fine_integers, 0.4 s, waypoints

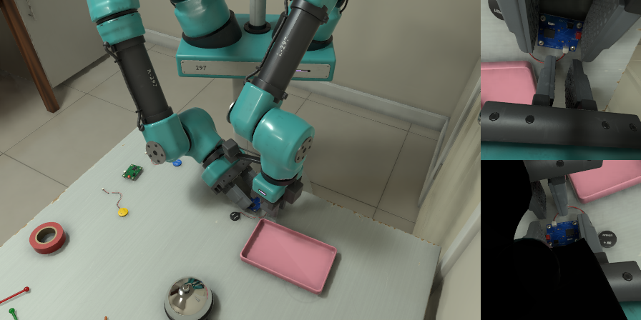R 658 16 23, 51 72 -47, 81 -59 -1, 39. L 680 61 25, -4 -6 -100, -81 59 0, 16. Camera 1184 35 666, -70 -6 -71, -7 100 -1
65814,1623,2318,-20959,-10628,-12522,3924,68025,6101,2521,13906,-27473,537,1580

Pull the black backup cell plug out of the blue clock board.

65815,1631,2332,-20964,-10620,-12533,3272,67855,5904,1574,13914,-27471,547,1580
